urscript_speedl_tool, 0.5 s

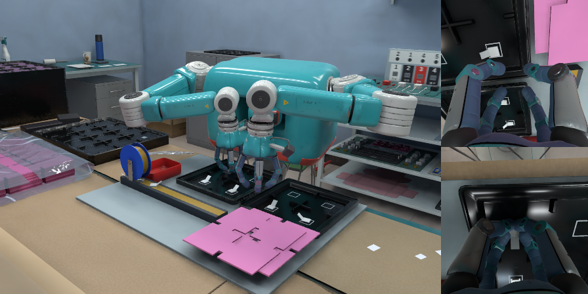R 42 443 1161, 9 99 10, 6 9 -99, 13, tips 0 -8 122, 6 0 122, 0 18 123, -17 0 124. L 99 385 901, 0 100 0, -5 0 -100, 36, tips 0 25 123, 25 0 123, 0 -25 123, -24 0 123. Base. Camera 1219, 1 31 95, 100 -2 0

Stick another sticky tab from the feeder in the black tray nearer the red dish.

speedl(in_tool([0.000, -0.001, -0.003, 0.00, 0.00, 0.00]), a=5) # right
rq_move(197) # right
set_thumb([0.000, -0.032, 0.004]) # right
set_index([0.039, 0.000, 0.005]) # right
set_middle([0.000, 0.019, 0.004]) # right
set_ring([-0.021, 0.000, 0.004]) # right
speedl(in_tool([0.000, 0.000, 0.000, 0.00, 0.00, 0.00]), a=5) # left
rq_move(181) # left
set_thumb([0.000, 0.000, 0.000]) # left
set_index([0.000, 0.000, 0.000]) # left
set_middle([0.000, 0.000, 0.000]) # left
set_ring([0.000, 0.000, 0.000]) # left
set_base([0.000, 0.000, 0.000])
